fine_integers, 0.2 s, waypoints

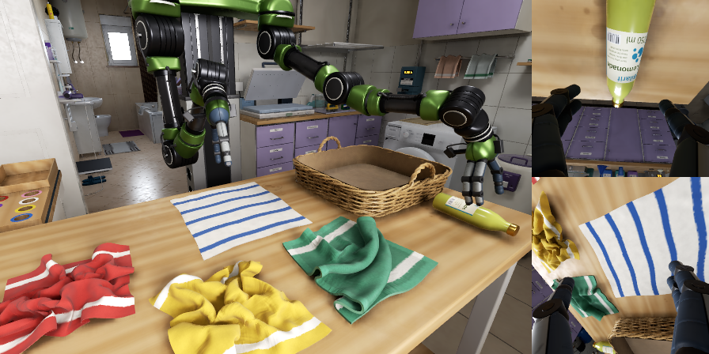R 471 -178 1053, 26 0 -97, -93 27 -25, 126, tips 0 -75 146, 12 74 147, -12 74 147. L 844 376 973, 34 -1 -94, 3 100 0, 109, tips 0 64 145, 12 -62 147, -12 -62 147. Base. Camera 1102 -430 1263, -80 48 -36, 51 86 0
47059,-17772,105278,-17685,23339,-2358,12610,0,-7486,14558,1152,7365,14673,-1151,7365,14673,84409,37565,97303,377,27963,-64,10921,0,6396,14533,1151,-6235,14662,-1152,-6235,14662,0,0,0

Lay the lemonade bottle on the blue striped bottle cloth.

47026,-17773,105289,-17686,23341,-2355,12610,0,-7483,14560,1152,7360,14675,-1151,7360,14675,84763,37492,96548,469,27955,-95,10940,0,6355,14485,1152,-6272,14630,-1152,-6272,14630,-2,14,3
